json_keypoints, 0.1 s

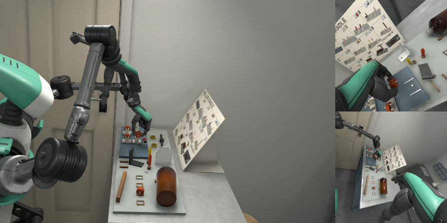R 404 -169 1304, 0 -1 -100, 70 71 -1, 96, tips 15 -12 123, 21 106 124, 4 106 125, -13 107 122, -28 104 102. L 580 271 974, -19 3 -98, -97 16 19, 14, tips 15 -26 124, 16 -65 125, 7 -45 63, -10 -42 56, -22 -42 51. Base. Camera 260 -1162 1648, 28 89 -35, 96 -26 10
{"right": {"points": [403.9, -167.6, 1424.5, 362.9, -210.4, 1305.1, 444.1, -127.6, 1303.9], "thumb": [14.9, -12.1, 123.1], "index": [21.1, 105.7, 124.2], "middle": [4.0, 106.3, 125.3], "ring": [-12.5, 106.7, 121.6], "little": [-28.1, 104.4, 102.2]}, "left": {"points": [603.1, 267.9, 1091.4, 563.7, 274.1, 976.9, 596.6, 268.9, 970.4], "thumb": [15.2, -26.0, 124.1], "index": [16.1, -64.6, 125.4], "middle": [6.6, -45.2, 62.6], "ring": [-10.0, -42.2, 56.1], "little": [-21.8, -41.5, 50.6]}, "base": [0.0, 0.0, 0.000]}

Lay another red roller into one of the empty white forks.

{"right": {"points": [404.0, -167.4, 1424.9, 363.2, -210.3, 1305.5, 444.3, -127.4, 1304.4], "thumb": [14.9, -12.0, 123.1]}, "left": {"points": [613.5, 316.3, 1086.1, 576.8, 323.4, 971.7, 596.1, 320.3, 967.1], "thumb": [16.1, -38.0, 121.3], "index": [17.2, -53.4, 122.1], "middle": [6.7, -45.2, 62.6], "ring": [-10.5, -41.7, 56.8], "little": [-21.5, -41.5, 50.4]}}
